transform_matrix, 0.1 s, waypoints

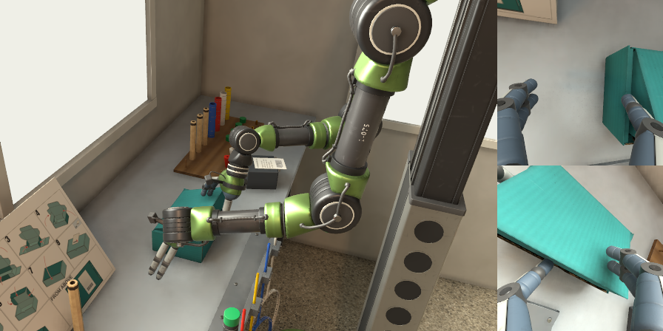R 447 -13 112, 50 -10 -86, 55 -73 41, 75, tips 0 -47 145, 12 44 147, -12 46 147. L 496 188 74, 35 -17 -92, -4 -99 16, 119, tips 0 69 145, 12 -67 147, -12 -68 147. Base. Camera 101 1063 920, 19 -84 -51, -96 -27 9
right matrix: 0.668 0.549 0.503 0.447 0.676 -0.731 -0.099 -0.013 0.313 0.406 -0.859 0.112; gripper: 0.075; thumb: 0.000 -0.047 0.145; index: 0.012 0.044 0.147; middle: -0.012 0.046 0.147
left matrix: 0.936 -0.038 0.349 0.496 0.022 -0.986 -0.165 0.188 0.350 0.162 -0.923 0.074; gripper: 0.119; thumb: 0.000 0.069 0.145; index: 0.012 -0.067 0.147; middle: -0.012 -0.068 0.147
base: 0.000 0.000 0.000

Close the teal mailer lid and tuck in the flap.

right matrix: 0.721 0.595 0.354 0.439 0.639 -0.769 -0.008 -0.014 0.268 0.232 -0.935 0.100; gripper: 0.071; thumb: 0.000 -0.044 0.145; index: 0.012 0.044 0.146; middle: -0.012 0.045 0.147
left matrix: 0.940 -0.038 0.339 0.495 0.004 -0.993 -0.121 0.188 0.341 0.115 -0.933 0.064; gripper: 0.104; thumb: 0.000 0.054 0.149; index: 0.012 -0.068 0.147; middle: -0.012 -0.067 0.147
